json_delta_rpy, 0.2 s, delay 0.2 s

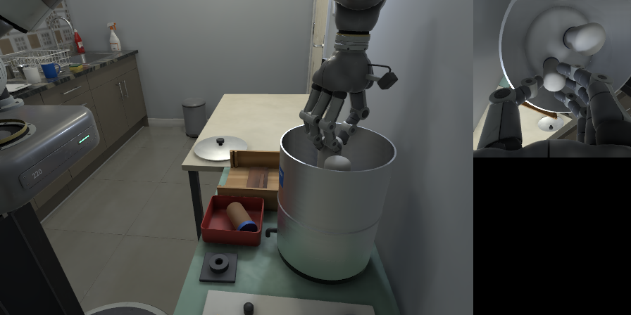R 657 213 276, -6 -4 -100, -83 -55 7, 40, tips 0 -28 175, 30 17 176, 0 36 179, -30 17 175. Base. Camera 537 -371 547, -14 86 -49, 99 13 -4

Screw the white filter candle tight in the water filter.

{"arm": {"position": {"x": -0.6, "y": -0.5, "z": -0.1}, "rotation": {"roll": 0.1, "pitch": 0.1, "yaw": -13.3}, "grip": 0.17}}
